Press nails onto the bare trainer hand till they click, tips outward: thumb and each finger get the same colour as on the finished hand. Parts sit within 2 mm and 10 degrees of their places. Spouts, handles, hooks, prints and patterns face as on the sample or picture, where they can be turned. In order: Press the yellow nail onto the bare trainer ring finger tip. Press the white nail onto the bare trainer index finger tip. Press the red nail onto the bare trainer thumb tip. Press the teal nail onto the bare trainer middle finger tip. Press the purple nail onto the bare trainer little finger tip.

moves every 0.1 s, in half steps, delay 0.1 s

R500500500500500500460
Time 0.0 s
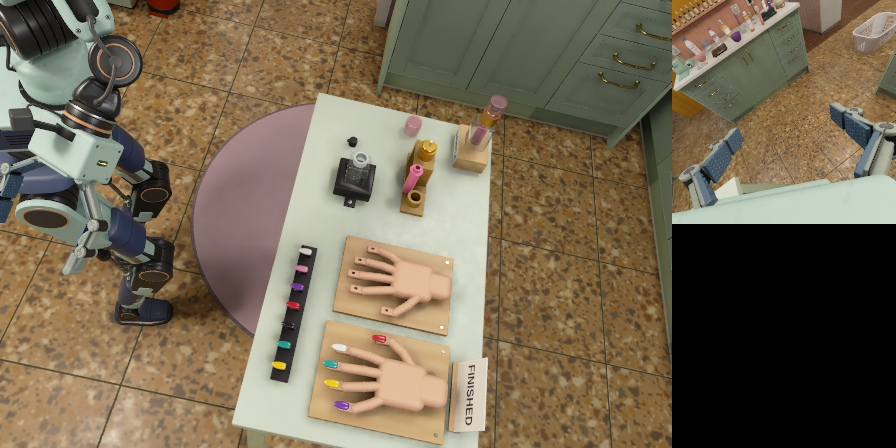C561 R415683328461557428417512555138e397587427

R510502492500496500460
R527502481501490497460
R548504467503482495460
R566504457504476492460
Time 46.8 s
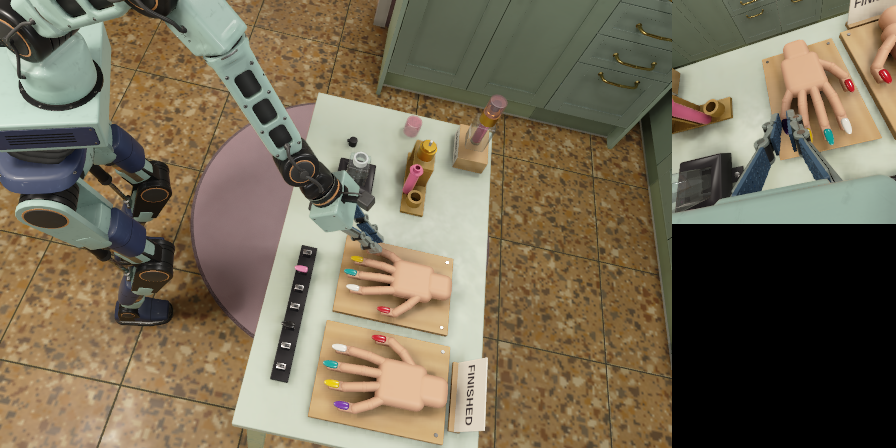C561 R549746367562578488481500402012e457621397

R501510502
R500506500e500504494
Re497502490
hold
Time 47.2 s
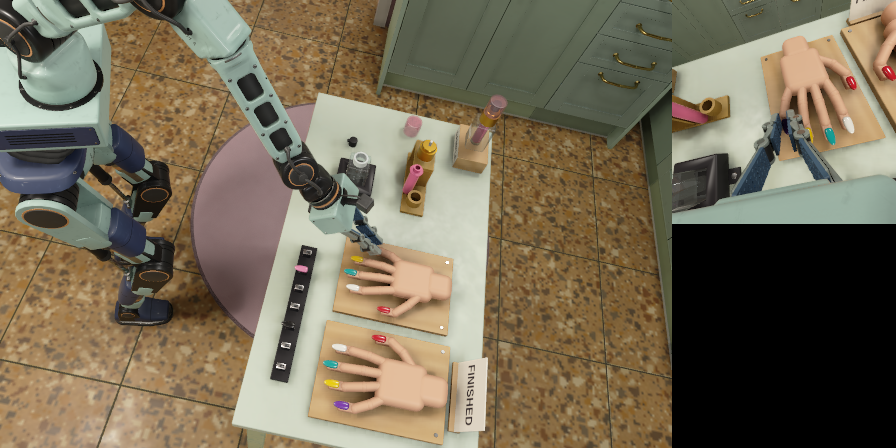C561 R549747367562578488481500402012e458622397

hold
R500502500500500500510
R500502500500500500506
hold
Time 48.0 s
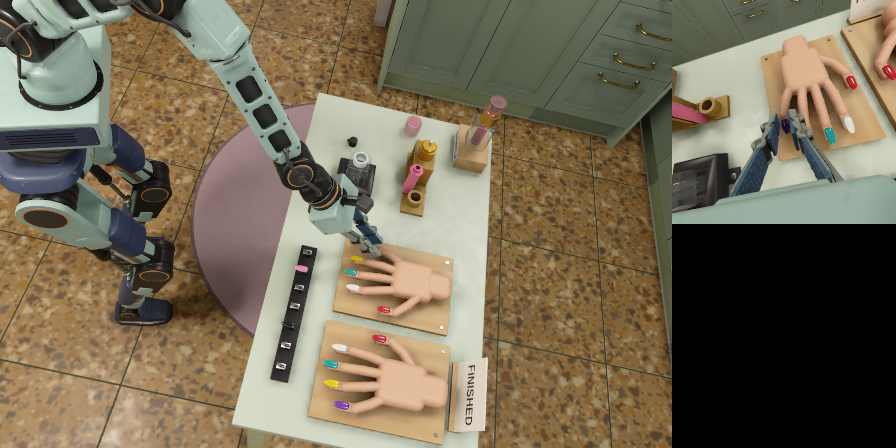C561 R549747367562577488481500402018e458622397

R502486499
R500494500500500500482
R500502500
R500508500
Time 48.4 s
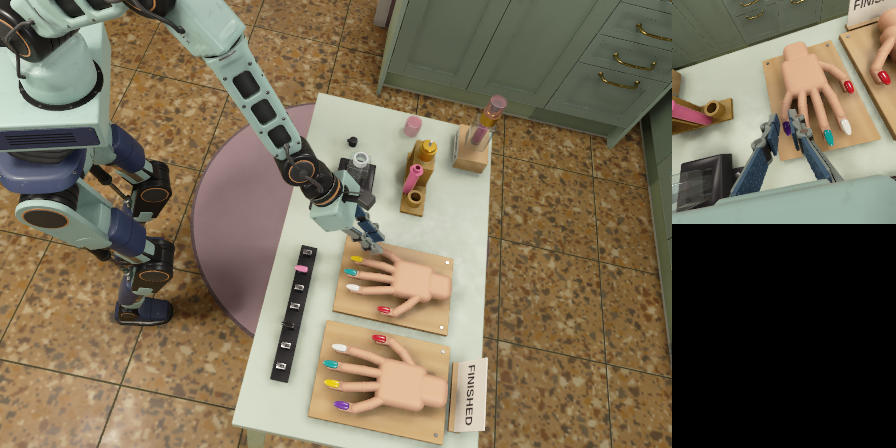C561 R549744367562577488481500402018e456620396

R500514500
R500518500
R500524500
R500534500
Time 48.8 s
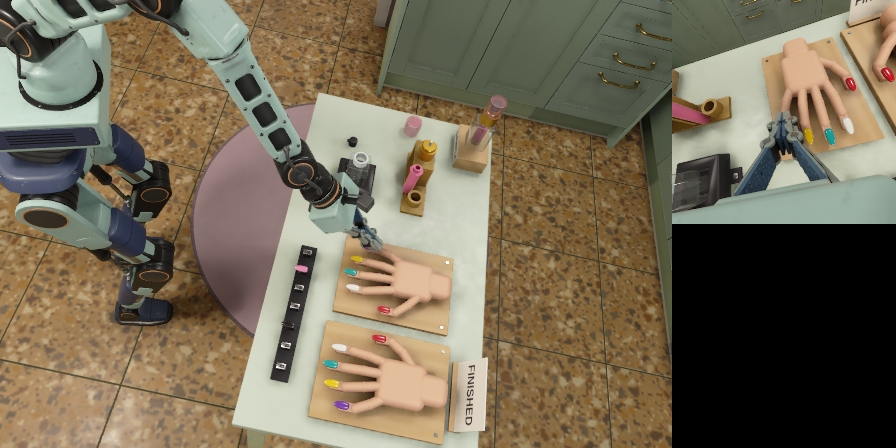C561 R549747367562577488481500402000e458622397

R500548500
R500554500
R500556500
hold
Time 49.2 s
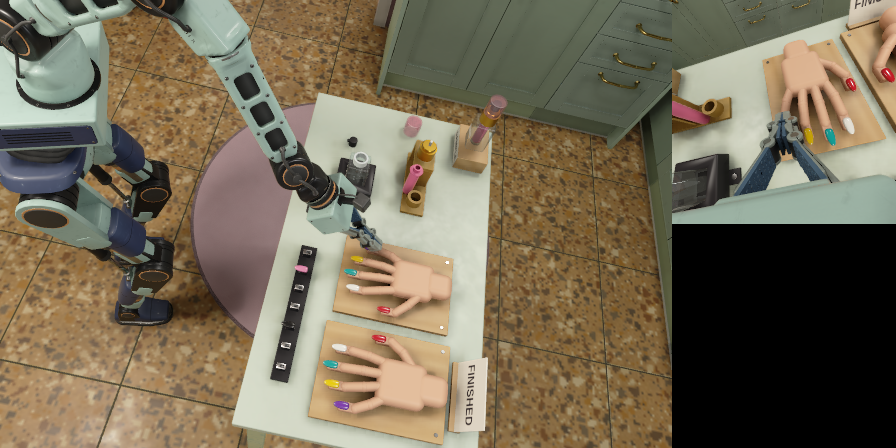C561 R549747367565575487481500402000e460623399

hold
R502536499
R502516499503500510518
R500498500
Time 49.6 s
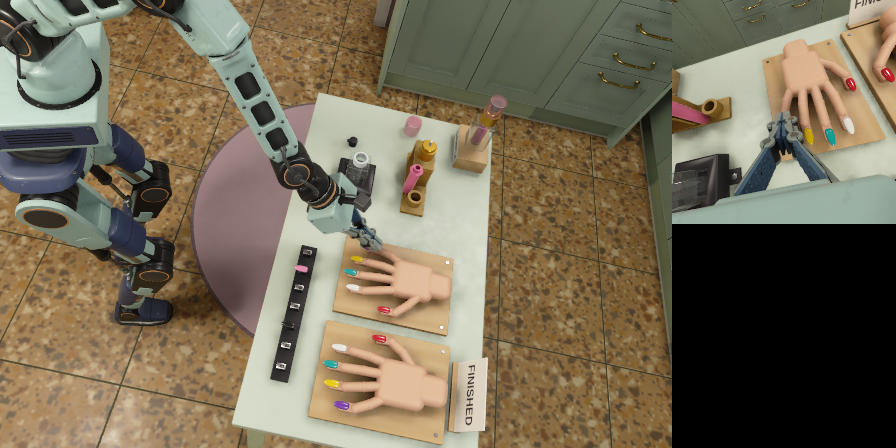C561 R549747367563576488481500402000e460622399

R497480499501500502534
R492458501
R486442502500500500537
R474432504
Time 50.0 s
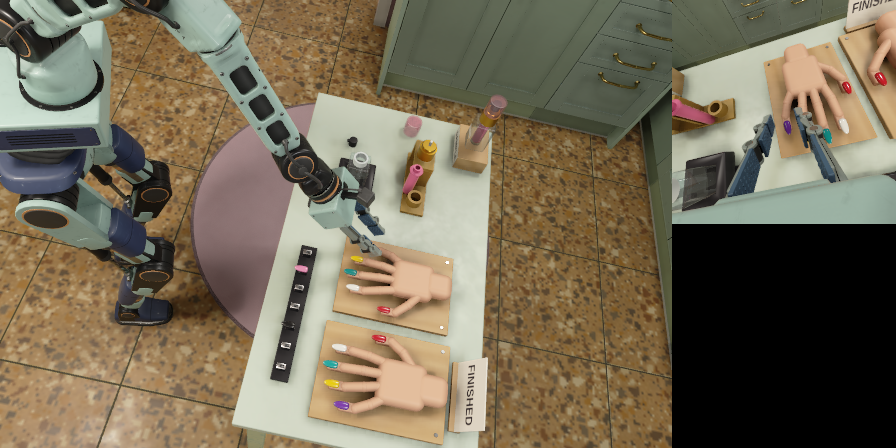C561 R548741368562578488481500402044e455619396

R466426505500500500530
R463430508
R466444507
R474458504
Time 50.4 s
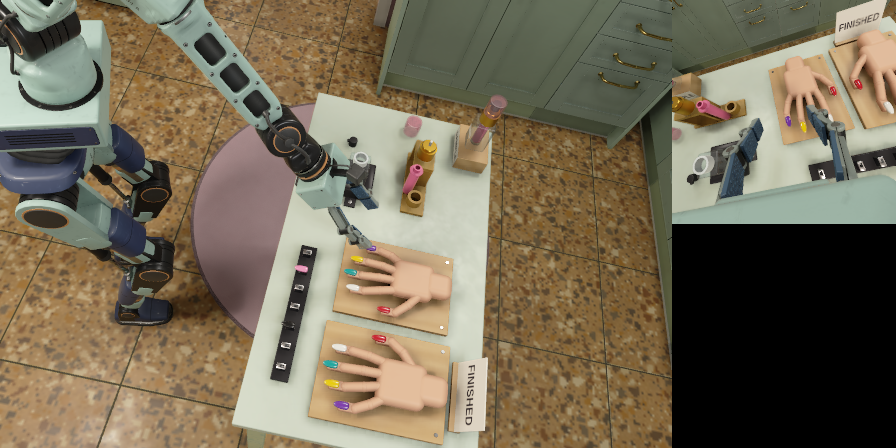C561 R541726369562577488481500402080e441608394

R482474504
R492490502
R499498503
hold
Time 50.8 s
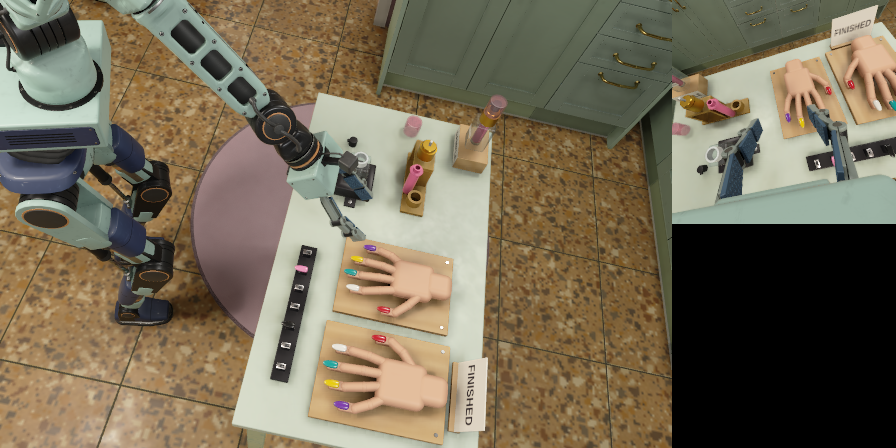C561 R538720370562578488481500402080e433604392

hold
hold
hold
hold
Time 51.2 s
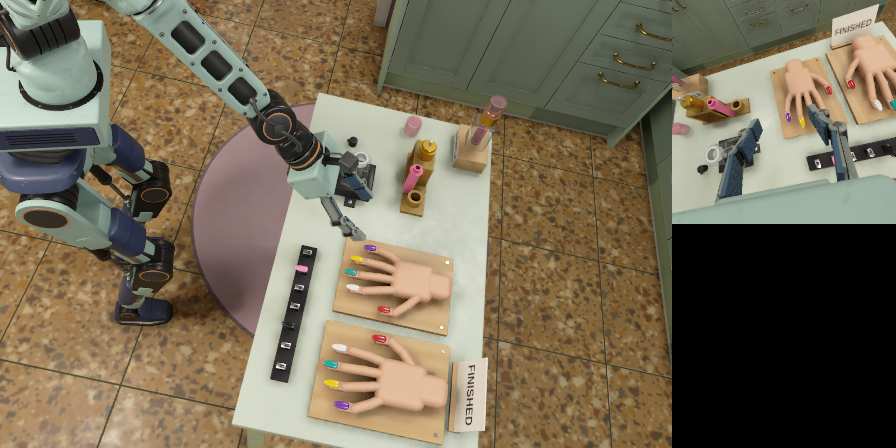C561 R538721370562578488481500402080e433605391

hold
hold
hold
hold
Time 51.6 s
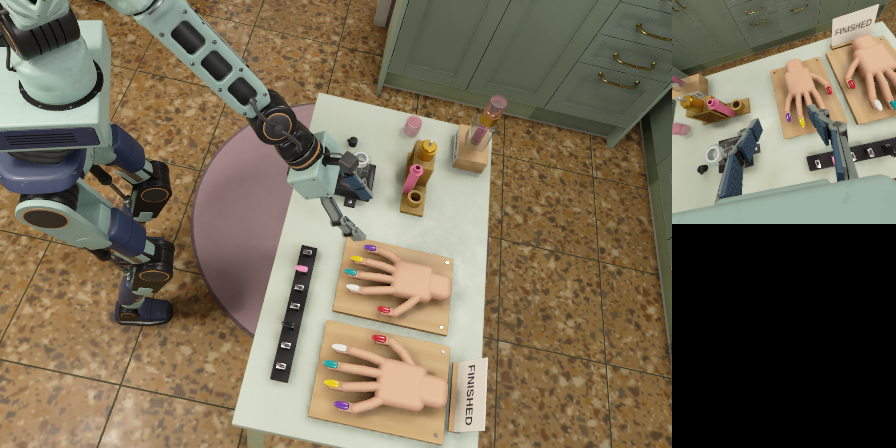C561 R538721370562578488481500402080e433605391

done
